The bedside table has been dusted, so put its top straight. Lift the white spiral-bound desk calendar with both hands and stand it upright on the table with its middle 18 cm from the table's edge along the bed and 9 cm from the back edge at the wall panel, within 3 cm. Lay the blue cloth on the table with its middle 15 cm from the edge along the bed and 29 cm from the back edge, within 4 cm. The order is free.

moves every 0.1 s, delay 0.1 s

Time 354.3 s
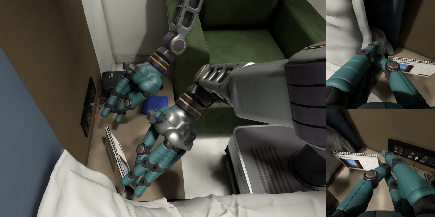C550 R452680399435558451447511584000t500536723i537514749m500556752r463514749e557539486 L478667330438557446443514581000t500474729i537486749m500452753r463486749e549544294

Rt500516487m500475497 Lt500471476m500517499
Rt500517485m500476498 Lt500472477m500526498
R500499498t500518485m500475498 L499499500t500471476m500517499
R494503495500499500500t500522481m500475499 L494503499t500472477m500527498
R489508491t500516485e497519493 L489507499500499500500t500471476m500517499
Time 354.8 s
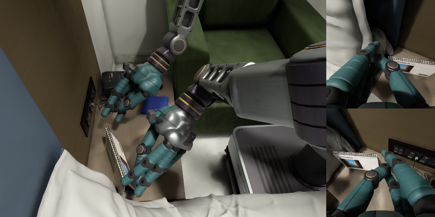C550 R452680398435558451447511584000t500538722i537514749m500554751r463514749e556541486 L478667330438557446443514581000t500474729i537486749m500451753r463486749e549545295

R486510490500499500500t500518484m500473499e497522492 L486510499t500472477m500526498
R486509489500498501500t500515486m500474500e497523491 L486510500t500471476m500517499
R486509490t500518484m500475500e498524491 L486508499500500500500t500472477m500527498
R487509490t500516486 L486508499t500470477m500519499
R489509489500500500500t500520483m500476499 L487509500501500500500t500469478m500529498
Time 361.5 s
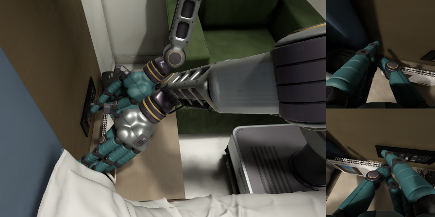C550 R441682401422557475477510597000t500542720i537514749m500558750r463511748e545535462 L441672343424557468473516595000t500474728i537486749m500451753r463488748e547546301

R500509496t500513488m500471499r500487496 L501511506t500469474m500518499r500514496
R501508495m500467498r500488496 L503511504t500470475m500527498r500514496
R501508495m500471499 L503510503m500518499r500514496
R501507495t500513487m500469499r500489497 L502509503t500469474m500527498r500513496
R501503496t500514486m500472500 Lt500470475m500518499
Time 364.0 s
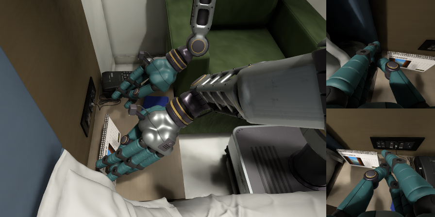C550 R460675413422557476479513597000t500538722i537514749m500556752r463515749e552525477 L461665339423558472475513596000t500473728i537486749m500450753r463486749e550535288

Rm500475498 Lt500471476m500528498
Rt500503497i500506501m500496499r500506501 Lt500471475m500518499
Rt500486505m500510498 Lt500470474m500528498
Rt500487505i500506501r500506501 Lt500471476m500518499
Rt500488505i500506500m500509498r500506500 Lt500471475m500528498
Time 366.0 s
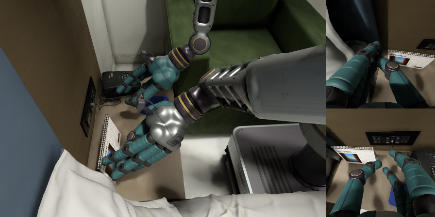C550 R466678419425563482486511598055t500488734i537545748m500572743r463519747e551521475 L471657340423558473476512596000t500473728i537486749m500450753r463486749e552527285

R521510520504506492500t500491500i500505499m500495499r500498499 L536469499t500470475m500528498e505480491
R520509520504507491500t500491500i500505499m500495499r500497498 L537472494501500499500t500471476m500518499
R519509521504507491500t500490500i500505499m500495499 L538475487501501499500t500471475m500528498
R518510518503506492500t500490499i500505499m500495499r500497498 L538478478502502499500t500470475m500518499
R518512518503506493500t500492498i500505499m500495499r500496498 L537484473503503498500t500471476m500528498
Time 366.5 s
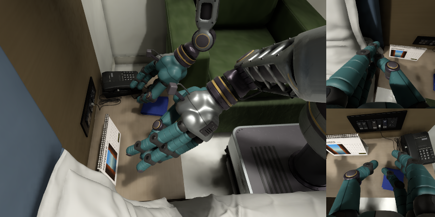C550 R477685430434575494499507600062t500474735i537553747m500564741r463515744e550516471 L491642337423559476478511597000t500473728i537486749m500450753r463486749e558514275

R516513515503505494500t500493497i500505498m500495499r500496498 L534490466503504497500t500471475m500518499e528478457
R514513513503505494500t500493497i500505498m500496499r500496498 L532494462504505497500t500470475m500528498
R511515511503504495500t500491499i500505498m500496499r500496498 L530497459505506497500t500471476m500518499
R509515508502503496500i500505498m500496499r500496498 L528499458505506496500t500471475m500528498
R508516507502502497500t500495500i500505498m500496498r500496498 L528501457505506496500t500470475m500518499
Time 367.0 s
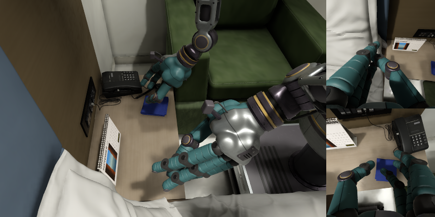C550 R485694438442581502507502600067t500462732i537560744m500558740r463509741e549518468 L508639319424564488488504599000t500473728i537486749m500450753r463486749e578500251

R506516507502502498500i500505498m500497498r500497498 L527501458505506496500t500471476m500528498
R506516504501502498500i500503498m500497498r500497498e494513489 L526501459505506496500m500518499
R505515504501502498500i500500498m500496498r500497498e495513491 L524501462505506497500t500470475m500528498
R504513504501501498500i500498499m500495498r500497498e496513493 L519501470503504497500t500471476m500518499
R504512504i500496499m500495498r500497498 L514500479502503498500t500471475m500528498
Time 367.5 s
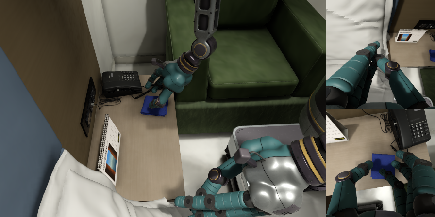C550 R488704441445583506511500599064t500459732i537564741m500551736r463504738e547525465 L522640298428569503499495600000t500473728i537486749m500450753r463486749e603489233

R501506502i500496499r500497498 L506499490t500470475m500518499
R501501500500501500500i500496499r500497498 Lt500471476m500528498
Ri500497499r500497498 L500498500m500518499
Ri500497498r500497498 Lt500470475m500528498
Ri500497498r500498498 Lt500471476m500518499
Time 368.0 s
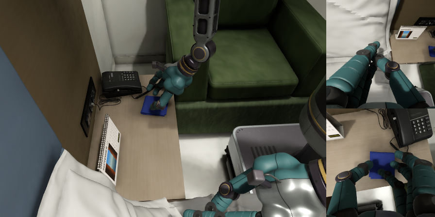C550 R488707442446584507512500599060t500459732i537559739m500547735r463499735e546527464 L524641295429570505501494600000t500473728i537486749m500449753r463486749e607488231

Ri500496498r500498498 L501498501m500528498
R501499501i500495498r500498498 L501498502t500470475m500518499
R501499502i500495498r500498497 Lt500471476m500528498
Ri500495498r500498497 Lm500518499
Rr500497497 L501498501t500470475m500528498
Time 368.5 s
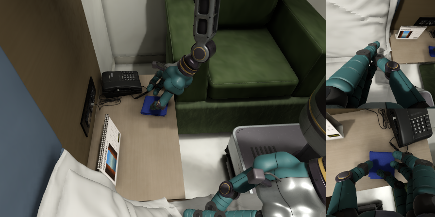C550 R488707442446584507512500599060t500459732i537551735m500547735r463495730e546527465 L524640295429570505501494600000t500473728i537486749m500449753r463486749e607488232

Rr500496497 Lt500471476m500518499
Rr500496497 Lm500528498
R500499500r500497497 Lt500470475m500518499
R500501500r500498497 Lt500471476m500528498
R501502500r500498497 Lm500518499
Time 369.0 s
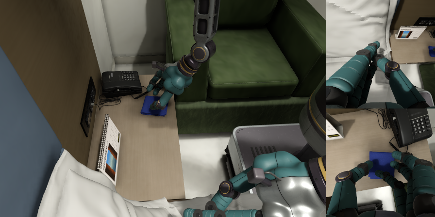C550 R488707442446584507512500599060t500459732i537550735m500547735r463490725e546527464 L524640295429570505501494600000t500473728i537486749m500449753r463486749e607487232

R501502501r500497497 Lt500470476m500528498
R501501501r500497497 Lt500472477m500518499
R501501501r500497497 Lt500471477m500528498
R501502501r500498497 Lt500470476m500522498
R500502501r500498497 Lt500471477m500530497
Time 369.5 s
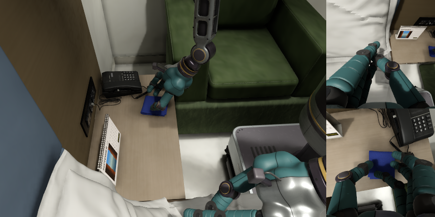C550 R488709442446584507512500599060t500459732i537550735m500547735r463486721e546529465 L524640295429570505501494600000t500473728i537486749m500449753r463486749e607487232

R500502501r500498497 Lt500471476m500518499
R501502500r500498497 Lm500528498
R501502500r500498497 Lt500472478m500519500
R501502500r500498497 Lm500528498
R501502501r500498497 Lt500471477m500517499
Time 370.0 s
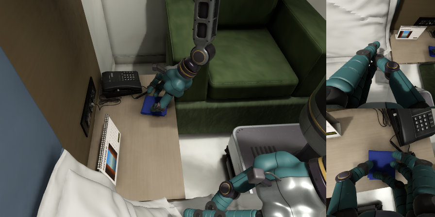C550 R488711442446584507512500599060t500459732i537550735m500547735r463482716e546531465 L524640295429570505501494600000t500472728i537486749m500449753r463486749e607487232

R501502500r500498496 Lt500473478m500528498
R500501500 Lt500472478m500518499
R500501500r500498496 Lm500528497
R501502501r500498496 Lt500473479m500518498
R501502501r500498496 Lt500472479m500528496
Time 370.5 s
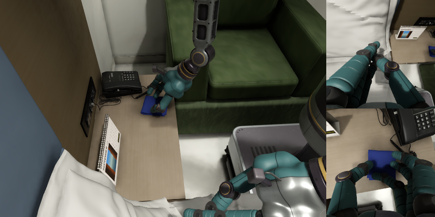C550 R488713442446584507512500599060t500459732i537550735m500547735r463479709e546533465 L524640295429570505501494600000t500473728i537486749m500448753r463486749e607487232

R500502500r500498496 Lt500471479m500519497
R500501500r500498496 Lt500475481m500526496
R501502500r500498496 Lt500478482m500528497
R501502500r500498496 Lt500479482m500531497
R501502500r500498496 Lt500482483m500531498
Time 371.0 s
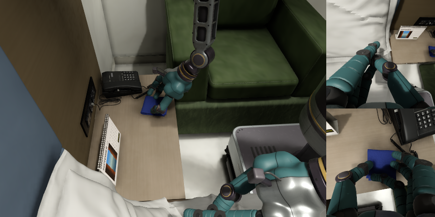C550 R488715442446584507512500599060t500459732i537550735m500547735r463476703e546535465 L524640295429570505501494600000t500464724i537486749m500447751r463486749e607487232

R501502500r500498496 Lt500480482
R501503500r500499496 Lt500483484
R500498500r500499496 Lt500479481m500529499
Rr500499496
Rr500499496 Lt500481483
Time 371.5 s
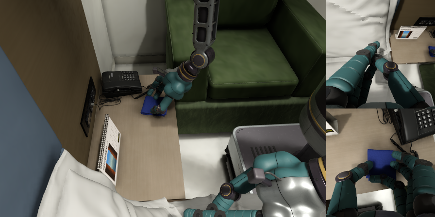C550 R488715442446584507512500599060t500459732i537550735m500547735r463473696e546535465 L524640295429570505501494600000t500467725i537486749m500446753r463486749e607488232

R501500500r500499496 Lt500479481m500524499
Rr500499496 Lt500473476m500530498
Rr500499496 Lt500479482
Rr500499496 Lt500477480m500529498
Rr500499496 Lt500477481m500529497
R501500500r500499496 Lt500476480m500529498
Rr500499497 Lt500477481m500525499
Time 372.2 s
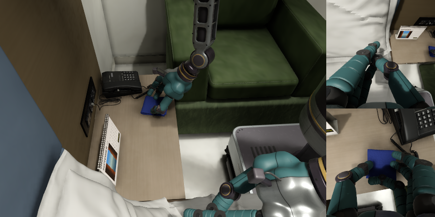C550 R488715442446584507512500599060t500459732i537550735m500547735r463471687e546535465 L524640295429570505501494600000t500467725i537486749m500448752r463486749e607487232

Lt500477480m500527499
R501500500r500500499 Lt500478481m500524499
Lt500477480m500531497
Rt500507500i500492500m500492500 Lt500477482m500532497
Rt500513500i500495502m500494502 Lt500475480m500532496
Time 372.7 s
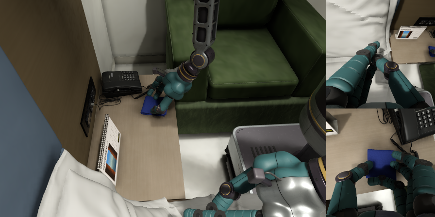C550 R488715442446584507512500599057t500460732i537548735m500546735r463471685e546535465 L524640295429570505501494600000t500470726i537486749m500444752r463486749e607487232

Rt500513500i500495502m500490499 Lt500475481
Rt500514499i500495502m500488498 Lt500475481
Rt500514498i500493501m500488497 Lt500479483m500529496
Rt500515497i500492500m500490498 Lt500482485m500531497
Rt500515497i500491500m500491499 Lt500481484m500532497
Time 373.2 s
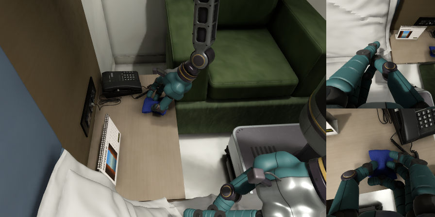C550 R488715442446584507512500599023t500480730i537538737m500531733r463471685e546535465 L524640295429570505501494600000t500463723i537486749m500447751r463486749e607487232

Rt500515496i500491499m500491499 Lt500478480m500533498
Rt500512497i500491499m500491499 Lt500484485
Ri500491499m500490498 Lt500481482m500532498
Ri500491499m500490498 Lm500531499
Ri500491498m500489497 Lt500483484
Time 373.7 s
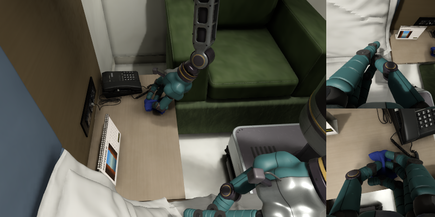C550 R488715442446584507512500599006t500491729i537524736m500526734r463471685e546535465 L524640295429570505501494600000t500465723i537486749m500446752r463486749e607487232

Lt500481483m500530498
Rm500489497 Lt500478482
Lt500474478m500530497
Ri500499500 Lt500480484
Rm500489496 Lt500478481m500528498
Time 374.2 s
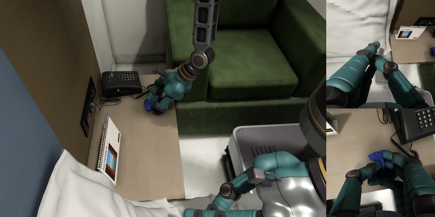C550 R488715442446584507512500599006t500491729i537519734m500525734r463471685e546535465 L524640295429570505501494600000t500465723i537486749m500447752r463486749e607487232

R500493500 Lt500479482m500530498
R500485500 Lt500482484
R500476497 Lt500481483m500531499
R501471493 Lt500479482m500530499
R501472488 Lt500475478m500525499
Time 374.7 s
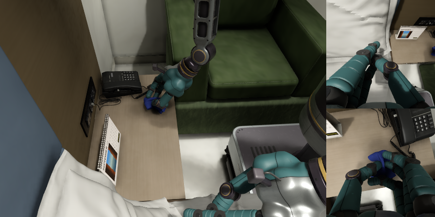C550 R489706441446584506512500599005t500491729i537518734m500524734r463471685e546527465 L524640295429570505501494600000t500467725i537486749m500444753r463486749e607487232

R501477485 Lt500480483m500532498
R501486488 Lt500477481m500533497
Rm500489497 Lt500476482m500534497
Lt500479484m500533496
Lt500478483
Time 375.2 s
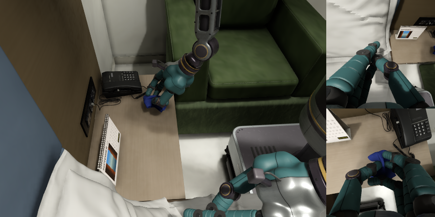C550 R489700436446584507512500599005t500490729i537518734m500524734r463471685e546521461 L524640295429570505501494600000t500465724i537486749m500447752r463486749e607488232

Rm500488496 Lt500479483
Lt500477480m500530497
R500498500 Lt500483485m500532498
R500498499 Lt500478480
Lt500481483m500532498
Lt500478479m500531499
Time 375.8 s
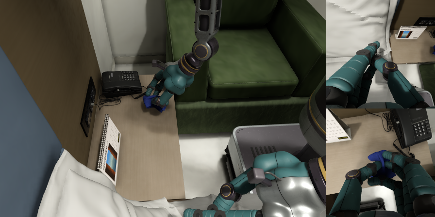C550 R489700436446584507512500599005t500490729i537518734m500524734r463471685e546521461 L524640295429570505501494600000t500463723i537486749m500445752r463486749e607487232

Lt500483484
Lt500481483m500532498
R501498496500499500500 Lt500483485m500527499
R502498484 Lt500481484m500532497
R503498469500498500500 Lt500479484m500527498
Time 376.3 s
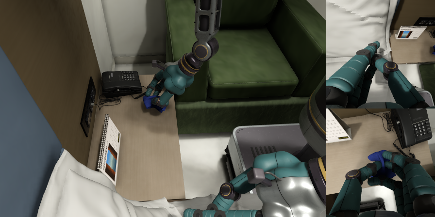C550 R489700434446584506511500599005t500490729i537518734m500524734r463471685e545521459 L524640295429570505501494600000t500465724i537486749m500445752r463486749e607487232

R504497457501497500500 Lt500476480m500531496
R504496450501496500500 Lt500482486
R503496447500496500500e491501460 Lt500480484
R504497446500496500500 Lt500481484m500532497
R504497447500495500500 Lt500485486
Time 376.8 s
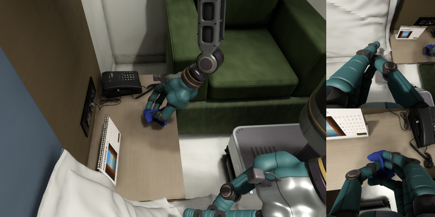C550 R491700409446584503505500600005t500490729i537518734m500523734r463471685e541521441 L524640295429570505501494600000t500462722i537486749m500446751r463486749e607487232

R504497447500495500500m500488496 Lt500484485m500533498
R504497447500496500500 Lt500482483
R504497448500496500500 Lm500531499
R504499450499495500500 Lt500481483
R503503456499496500500 Lt500480482
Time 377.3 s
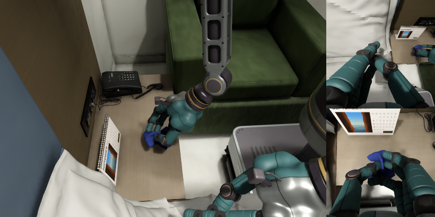C550 R493699380446584499497499600004t500490729i537518734m500523734r463471685e540523421 L524640295429570505501494600000t500464723i537486749m500445752r463486749e607487232

R503509464499497500500 Lt500480483m500532497
R502513473499497500500 Lm500527498
R502516486m500488496 Lt500483486m500531497
R501517494 Lt500482485m500531496
R501517499 Lt500481484m500531497
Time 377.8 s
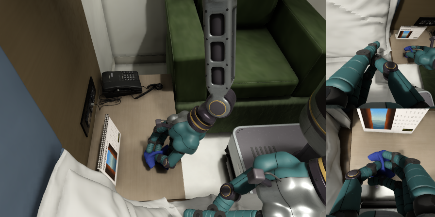C550 R494706365446584497493499600004t500490729i537518734m500523734r463471685e540531411 L524640295429570505501494600000t500464723i537486749m500446752r463486749e607487232

R501516501 Lt500477480
R501514502 Lt500483485m500531498
R501511501 Lt500481484m500531498
R501504501 Lt500480483m500531499
Lt500481483m500531498
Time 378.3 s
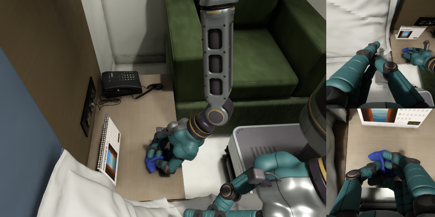C550 R494715365446584496492500600004t500490729i537518734m500522734r463471685e540538411 L524640295429570505501494600000t500463722i537486749m500445752r463486749e607487232

Lt500478480
Lt500483486m500530497
Lt500480484m500531497
Lt500481485m500531496
Rt500490502i500506500m500508501 Lt500484487m500531497
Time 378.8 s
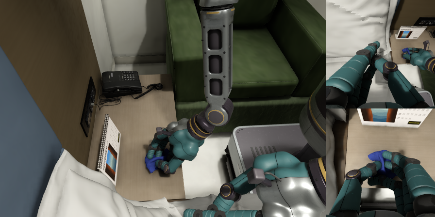C550 R494714365446584496492500600004t500490729i537518734m500522734r463471685e540538411 L524640295429570505501494600000t500463722i537486749m500446752r463486749e607487232

Rt500490500i500505499m500507500 Lt500483485
Rt500490500i500505499m500507500 Lt500482485m500533498
Rt500489500i500506499m500508500 Lt500485487
Rt500487501i500507500m500508500 Lt500479480m500532498
Rt500486502i500508500m500509501 Lt500482483m500532499
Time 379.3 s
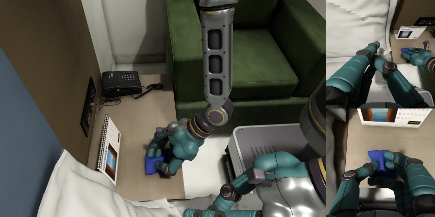C550 R494714365446584496492500600027t500477730i537526733m500532734r463471685e540538412 L524640295429570505501494600000t500463722i537486749m500445752r463486749e607487232

Rt500486502i500509501m500509501 Lt500485486m500532498
Rt500486501i500509501m500509501 Lt500482485
Rt500486501i500509501m500509500 Lt500483487m500529498
Rt500488500i500509500m500508500 Lt500480484m500529497
Ri500509500 Lt500477481m500530496
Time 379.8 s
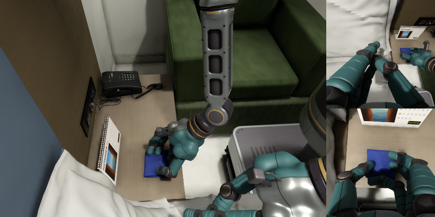C550 R494714365446584496492500600059t500457732i537539734m500545734r463471685e540538412 L524640295429570505501494600000t500464723i537486749m500445752r463486749e607487232

Ri500509500 Lt500483487m500532496
Ri500509500 Lt500482486
Ri500506500 Lt500486488m500534497
Lt500483485m500531498
R502492501e500494493 Lm500534498
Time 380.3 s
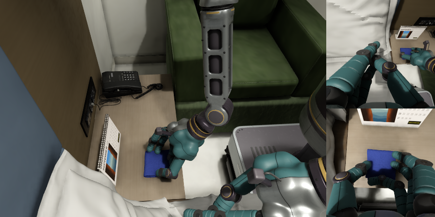C550 R494714365446584496492500600069t500451732i537551734m500548734r463471685e540538411 L524640295429570505501494600000t500462722i537486749m500445751r463486749e607487232

R505484501e500488497 Lm500534498
R508475502 Lt500483484m500532499
R510468503 Lt500483484m500532498
R517467508 Lt500482485
R521465513501500500500 Lt500484487m500531497
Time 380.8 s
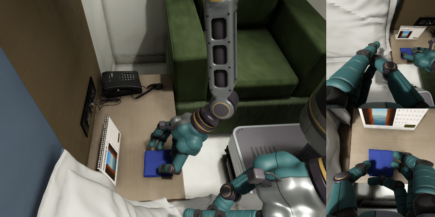C550 R498703366446584495492500600069t500451732i537552734m500549734r463471685e540526414 L524640295429570505501494600000t500464723i537486749m500444752r463486749e607488232

R525465518 Lt500482486m500531497
R528465521 Lt500477481m500531496
R529465523 Lt500483486m500531497
R529465523 Lt500482485
R527467522 Lt500485486m500534498
